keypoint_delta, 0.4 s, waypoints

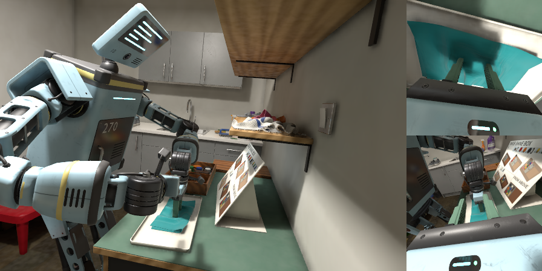R -90 238 646, 9 17 98, 100 -1 -9, 39. L -66 441 834, 0 100 0, -12 0 -99, 50. Base. Camera 1259, 1 15 99, 100 -9 0

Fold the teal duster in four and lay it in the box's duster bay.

R500500499 L500492500500500495500500505 B500500500
